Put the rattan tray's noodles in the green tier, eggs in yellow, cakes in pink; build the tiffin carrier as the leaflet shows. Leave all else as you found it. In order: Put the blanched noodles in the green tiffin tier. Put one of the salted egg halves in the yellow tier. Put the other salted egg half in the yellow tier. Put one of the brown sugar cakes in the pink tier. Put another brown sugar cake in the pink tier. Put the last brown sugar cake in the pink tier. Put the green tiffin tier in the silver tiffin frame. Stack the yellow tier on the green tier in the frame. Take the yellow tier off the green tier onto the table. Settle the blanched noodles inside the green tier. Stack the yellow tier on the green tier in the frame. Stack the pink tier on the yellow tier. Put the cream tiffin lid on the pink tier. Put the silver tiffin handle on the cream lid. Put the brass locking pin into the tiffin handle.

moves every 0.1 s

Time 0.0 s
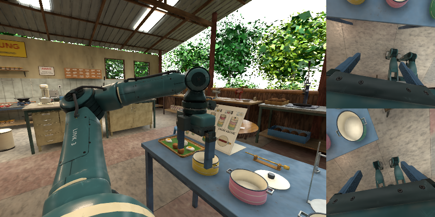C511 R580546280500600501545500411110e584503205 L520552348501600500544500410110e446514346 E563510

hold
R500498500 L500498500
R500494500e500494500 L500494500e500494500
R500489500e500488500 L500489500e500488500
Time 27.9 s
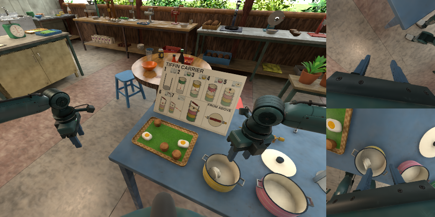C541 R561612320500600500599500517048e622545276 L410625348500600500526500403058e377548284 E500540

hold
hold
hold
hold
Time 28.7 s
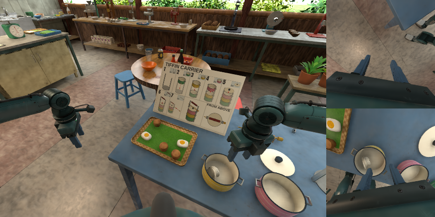C541 R561612320500600500599500517048e622545277 L411625348500600500526500403058e378548284 E500540

hold
R498501500500500501492
R494505499500501503500
R489509499499503507500
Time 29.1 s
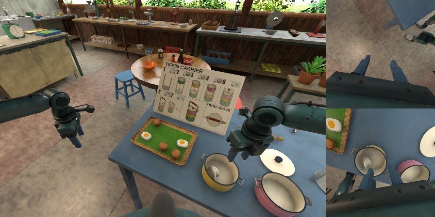C541 R560613320498600500599502516040e622545277 L410625349500600500526500403058e377548284 E500540

R484513499498504510500
R482515498498504512500
R481515498499504512500
R483513498499503511500
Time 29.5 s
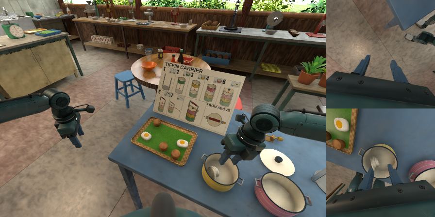C541 R554618319484599498598516511040e622549276 L410625348500600500526500403058e377548284 E500540

R487510499499502508500
R492507500500502505500
R496503500500501503500
hold
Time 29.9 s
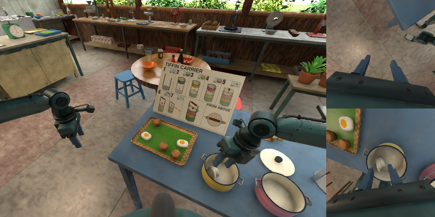C541 R549622319473596498596527508040e622551276 L410625348500600500526500403058e377548284 E500540

hold
hold
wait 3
R498509499500500500504
R496517499
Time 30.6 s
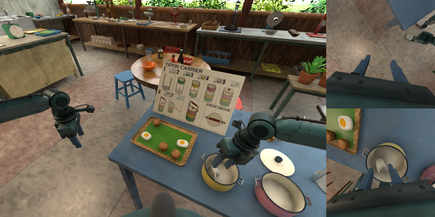C541 R548624319473596498596527508044e622551276 L410625349500600500526500403058e377548284 E500540

R495522499
R494522499
R495520499
R496516499
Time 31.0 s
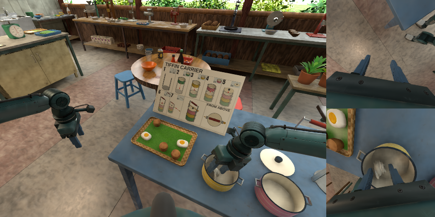C541 R546633318473596498596528508044e620555279 L410625349500600500526500403058e377548284 E500540

R496513500
R497510500
R498506499
hold
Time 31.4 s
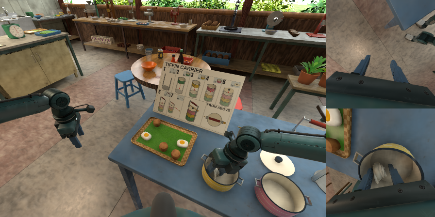C541 R545637318473596498596528508044e618558280 L410625349500600500526500403058e377548284 E500540

R500500500
R500500500500500500484
Re500496502
hold
hold
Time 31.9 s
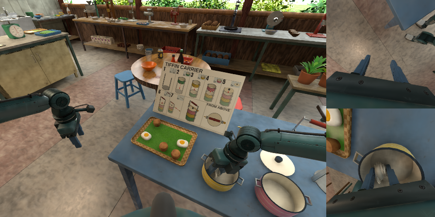C541 R545637318472596498596528508031e618556280 L410624349500600500526500403058e377548284 E500540

R501500500
hold
hold
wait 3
R500501500500500499493
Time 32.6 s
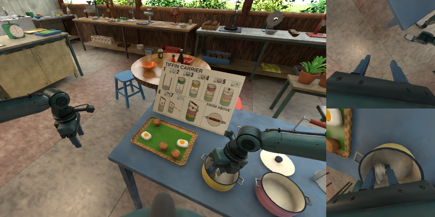C541 R545636318472596498596528508029e618556280 L410624349500600500526500403058e377548284 E500540

hold
hold
hold
R503496500
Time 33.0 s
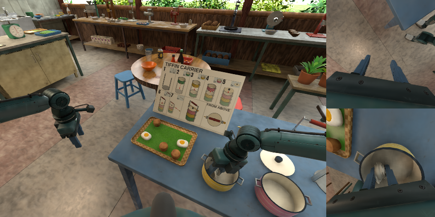C541 R545636318473596498596528508026e618556280 L410624349500600500526500403058e377548284 E500540

R506485501
R508472502500500498500
R513463502500500495500
R515466502501500491500
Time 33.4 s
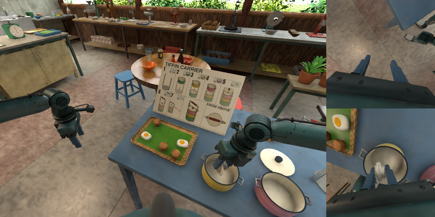C541 R549626319477597498597523508026e621552278 L410624348500600500526500403058e377548284 E500540

R514480502501500486500
R513491503501500482500
R513494504501499481500
R513493504501499481500
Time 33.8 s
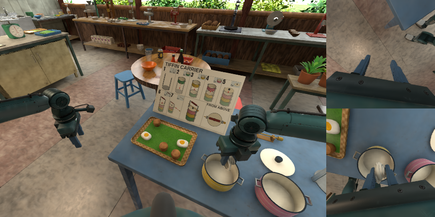C541 R556619320504600500600496509026e618549282 L410624348500600500526500403058e377548284 E500540

R513493503501499482500e487494518
R513493503502500482500e486492518
R513493503502500482500
R513492503501499482500
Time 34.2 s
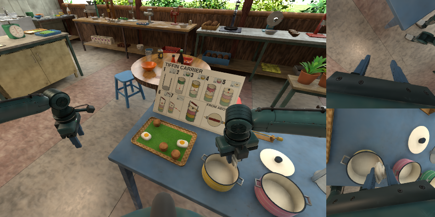C541 R561616321531595503595469509026e613546290 L410625349500600500526500403058e377548284 E500540

R512492503501499482500
R510493502501500485500
R508494501501500489500
R505496501501500493500
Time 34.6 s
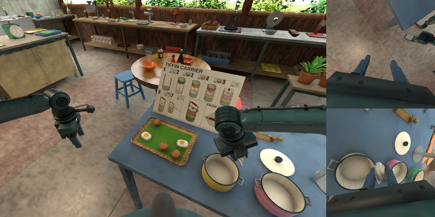C541 R566613322549587505587451508026e607545295 L410625348500600500526500403058e377548284 E500540

hold
R500500500500500499500
R500500500
hold
B500498499
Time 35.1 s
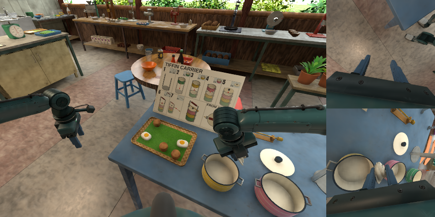C541 R566613322551586505586449508026e606545296 L410625349500600500526500403058e377548284 E500540

B499495494
B499490487
B498484480
B497478474
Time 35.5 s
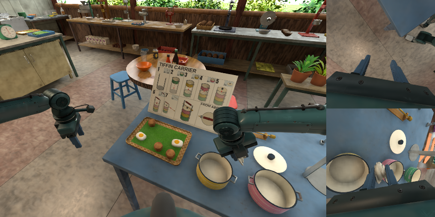C541 R566613322551586505586449508026e609545295 L411625349500600500526500403058e379548285 E500540

B495474469
B495471464
B494468461
B494466458
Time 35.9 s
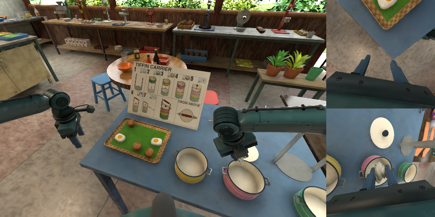C541 R566613322550586505586449508026e607545296 L410625348500600500526500403058e378548284 E500540

B494465456
B494464455
B493464456
B493465457
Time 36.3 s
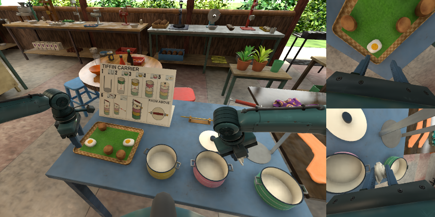C541 R566613322550586505586449508026e607545296 L410625348500600500526500403058e377548284 E500540

B494468459
B495470463
B496474468
B497478473
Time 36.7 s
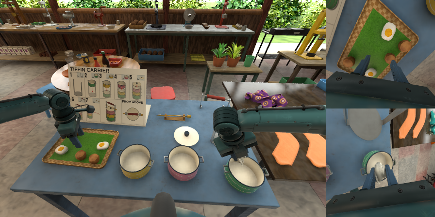C541 R566613322550586505586450508026e606545296 L410625348500600500526500403058e377548284 E500540

B497483478
B498488485
B499493492
hold
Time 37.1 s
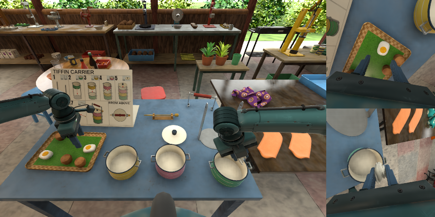C541 R566613322550586505586450508026e606545296 L410625349500600500526500403058e377548284 E500540

hold
hold
hold
hold
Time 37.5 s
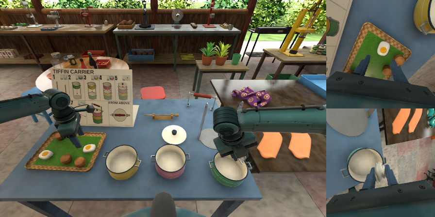C541 R566613322550586505586449508026e607545296 L410625349500600500526500403058e377548284 E500540

R501510503
R501521505
R501531504500499500500
R501536503
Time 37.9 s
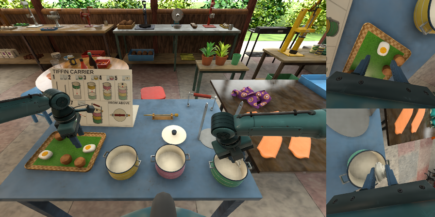C541 R566621324550586505586449508026e605549297 L410625348500600500526500403058e377548284 E500540

R501533501
R500525500
R500517500
R500512500
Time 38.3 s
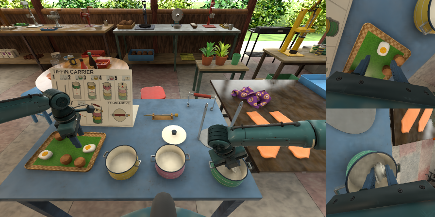C541 R566633324550586505586449509026e603555297 L410625348500600500526500403058e377548284 E500540

R500506500
R500502499
hold
hold
R500502500499500500511
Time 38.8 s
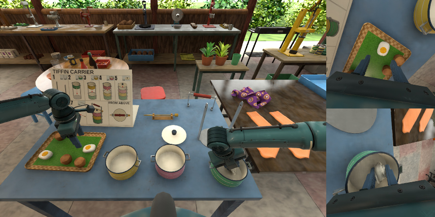C541 R566634325551586506586449508026e603556298 L410625349500600500526500403058e377548284 E500540

hold
hold
hold
R498496499e499495502
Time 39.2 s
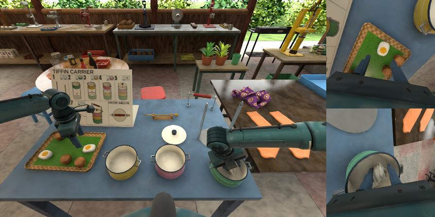C541 R566635325551586505586449509037e603556298 L410625348500600500526500403058e377548284 E500540

R495491499
R493487500
R492485500
R492484499
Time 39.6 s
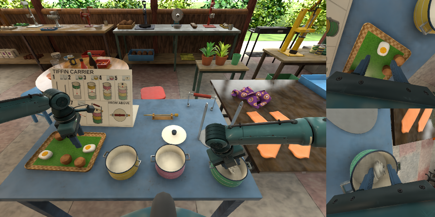C541 R564630324550586505586449509037e602554299 L410625349500600500526500403058e377548284 E500540

R494482500
R496477500
R497468500
R498467500
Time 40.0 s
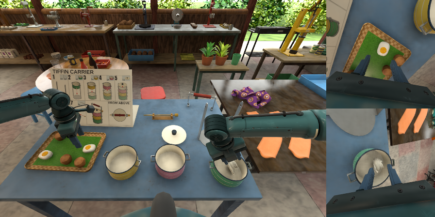C541 R562621324550586505586449509037e602549299 L410625348500600500526500403058e377548284 E500540

R498472500e501481501
R499482500e501483501
Re500490501
hold
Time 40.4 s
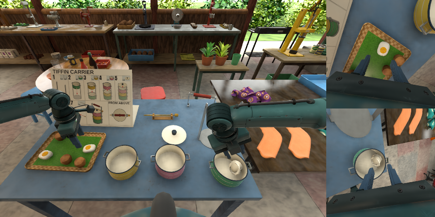C541 R561611324551586505586449509037e603543300 L410625349500600500526500403058e377548284 E500540

R500500500
hold
hold
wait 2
R500494504501497503540
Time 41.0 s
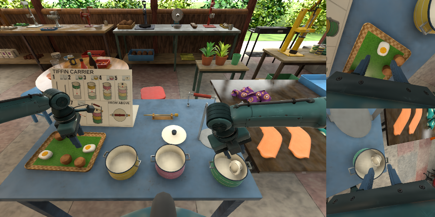C541 R561611324550586505586449510037e602543300 L410625348500600500526500403058e377548284 E500540

R500487509501493506540
R499480514501490508540
R499476516501487510540
R499473518502486511540
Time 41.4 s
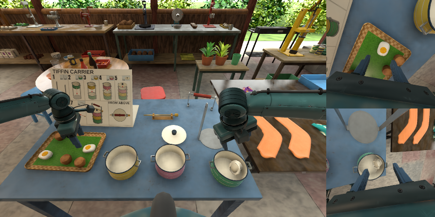C541 R561602330537592514589461523072e608539295 L410625348500600500526500403058e377548284 E500540

R499472518502486511540
R498471518502485512533
R498471518502485512500
R499471518502486511500
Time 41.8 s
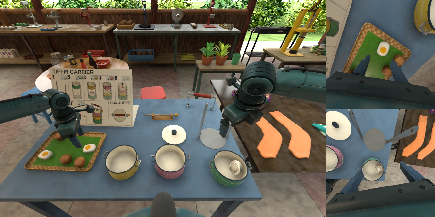C541 R560589338516596522587475542108e615535287 L410625349500600500526500403058e377548284 E500540

R498472518502486511500
R498472518502485511500
R498471517502485511500
R498470517502486512500
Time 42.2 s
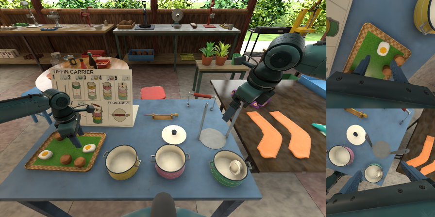C541 R559577345495596526579488560110e618534282 L410625349500600500526500403058e377548284 E500540

R499471516502486512500e503494494
R499472516502486511500
R498473515502487510500
R498479512502489508500
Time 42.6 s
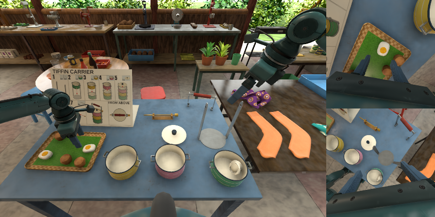C541 R558564352474593525566498575110e619532281 L410625349500600500526500403058e377548284 E500540

R499486508501492505500
R500493504500496503500
R500498501
R500500500
hold
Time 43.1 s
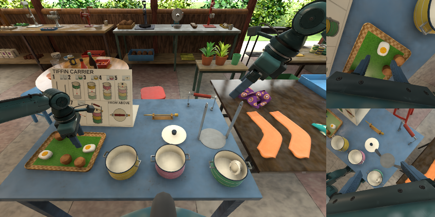C541 R558562353469592524562501578110e618532282 L410625349500600500526500403058e377548284 E500540

hold
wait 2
L506507499500504500500
L512515499500507500500
R500500500 L512525499500506500500
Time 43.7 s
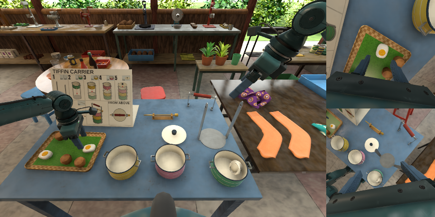C541 R558562353469592524562501578110e618532282 L413628348500600500521500402058e378549285 E500540

L507531499500504500500
L503529499
L501520500
L500510500
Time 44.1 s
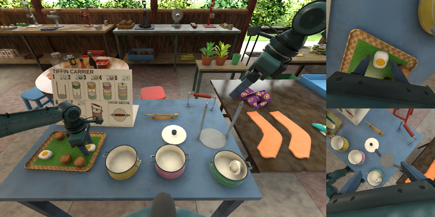C541 R558562353469592524562501578110e618532282 L415638348500600500517500401058e381554287 E500540

hold
L500500500
L500500500
L500500500500500500478
hold
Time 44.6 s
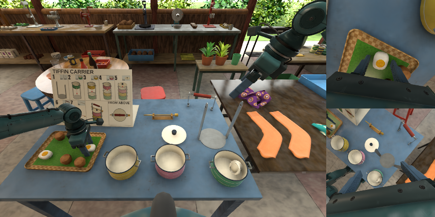C541 R558562353469592524562501578110e618532282 L415640348500600500517500401056e381554287 E500540

hold
hold
hold
hold
L500498500
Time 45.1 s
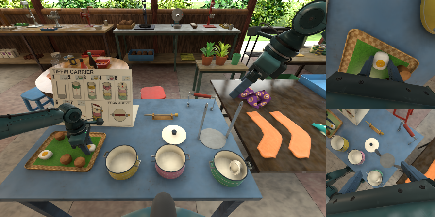C541 R558562353469592524562501578110e618532282 L415640348500600500517500401039e381554287 E500540

L500490500
L502480500
L509471498500497500500e496485498
L518467495500494500500
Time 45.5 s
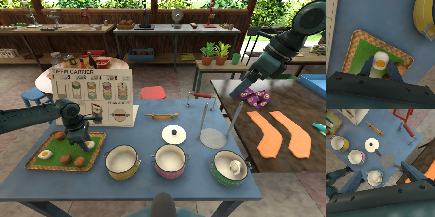C541 R558562353469592524562501578110e618532282 L416634348500600500518500402039e380551286 E500540

L530470491500490500500
L538477488499487500500
L543482487499486501500
L545486487500486501500
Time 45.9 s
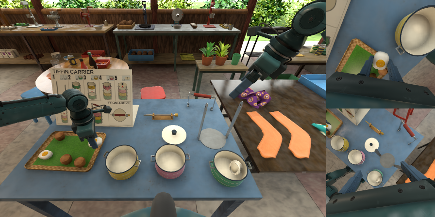C541 R558562353469592524562501578110e618532282 L432621343500600500536500407039e381547289 E500540

L545490486500485500500
L545493486500485500500e516496517
L544496487500486500500
L541498488500487500500
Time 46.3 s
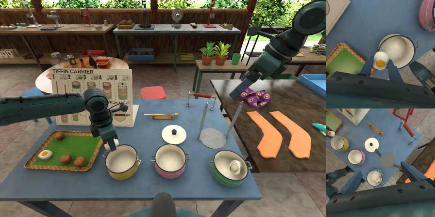C541 R558562353469592524562501578110e618532282 L451618336499600500555501417039e389546296 E500540

L532500490500490500500
L522501493500493500500
L511500497
L503500499
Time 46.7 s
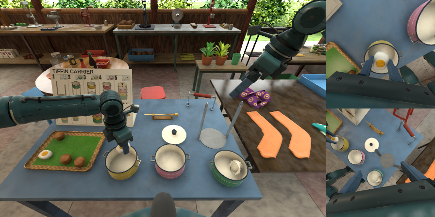C541 R558561353469592524562501578110e618532282 L461618333499600500564500423039e394547301 E500540

L500500500500500499500
hold
hold
hold
hold
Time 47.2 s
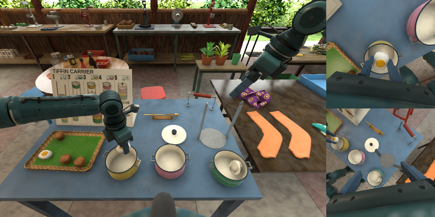C541 R558561353469592524562501578110e618532282 L461618333500600500564500423039e394548301 E500540

L504508500
L508518500
L508529500
L505534500
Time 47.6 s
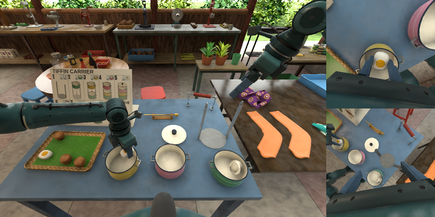C541 R558561353469592524562501578110e618532282 L463625333500600500564500423039e397551302 E500540

L502532500
L500526500
L500519500500500501500e506506502
L500513500
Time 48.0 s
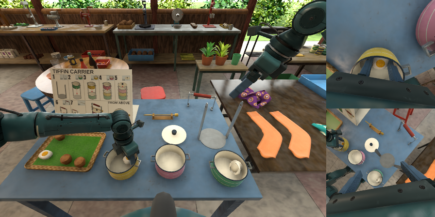C541 R558562353469592524562501578110e618532282 L464638333500600499564500423039e399557303 E500540

L500507500
hold
hold
L499500500500500500514
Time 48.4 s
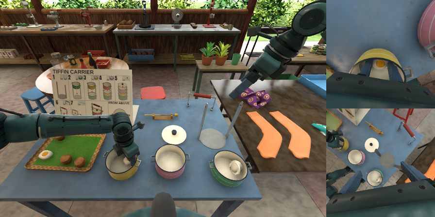C541 R558562353469592524562501578110e618532282 L464639333500600500564500423039e400558303 E500540

hold
L500500500
hold
L500498500
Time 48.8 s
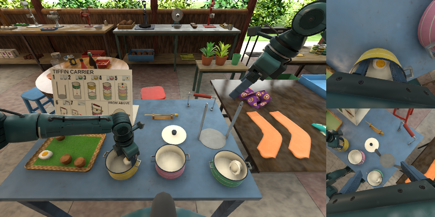C541 R558562353469592524562501578110e618532282 L464639333500600500564500423053e400558303 E500540

L500489500
L500477500
L495466501500502499500
L487461501500504499500
